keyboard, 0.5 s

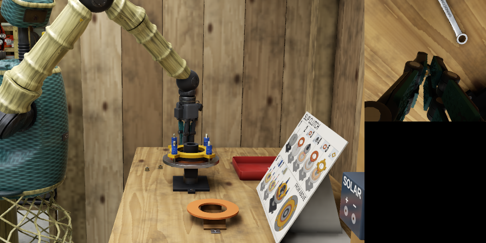R 21 414 1757, 0 100 -1, 52 -1 -85, 8. Base. Camera 512, 0 19 98, 100 -1 0

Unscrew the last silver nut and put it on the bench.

> a3 f70 w12 e5 x8
